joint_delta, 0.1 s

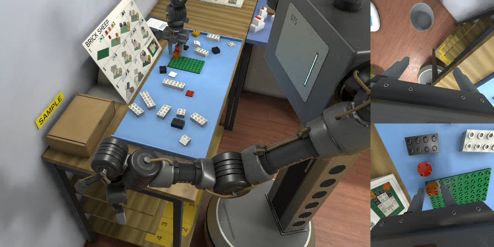R joints 85 79 -122 91 -53 -2 40, 352 -615 39, 0 0 -100, -88 47 0, 41. L joints 42 -8 0 69 -16 -113 21, 638 162 112, 0 0 -100, 0 -100 0, 110. Torso joints 806. Base. Camera 562 614 927, -14 -65 -75, -98 18 3

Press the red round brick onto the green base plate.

R525523514505461504482500 L499500500501500500500500 B500500500
